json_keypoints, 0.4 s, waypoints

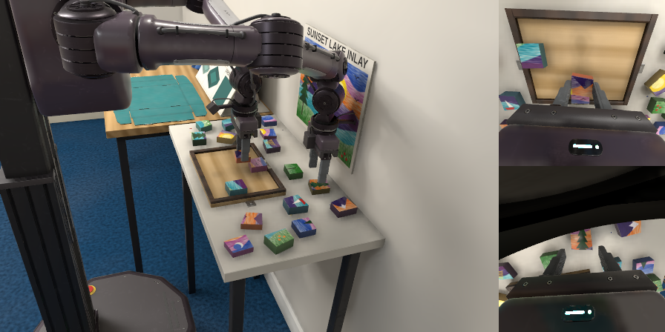R 586 -140 863, 0 0 -100, -14 -99 0, 63. L 420 -7 870, 0 0 -100, 7 100 0, 40. Base. Camera 91 -945 1445, 30 79 -53, 94 -33 4
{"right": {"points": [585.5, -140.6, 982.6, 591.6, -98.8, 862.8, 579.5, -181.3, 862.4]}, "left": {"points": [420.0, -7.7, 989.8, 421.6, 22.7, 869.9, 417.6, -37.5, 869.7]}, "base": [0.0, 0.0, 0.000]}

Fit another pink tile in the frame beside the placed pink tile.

{"right": {"points": [587.7, -141.0, 982.6, 594.1, -99.4, 862.7, 581.9, -181.9, 862.5]}, "left": {"points": [421.8, -11.8, 989.2, 422.8, 14.0, 869.4, 420.6, -36.5, 869.1]}, "base": [0.0, 0.1, 0.001]}
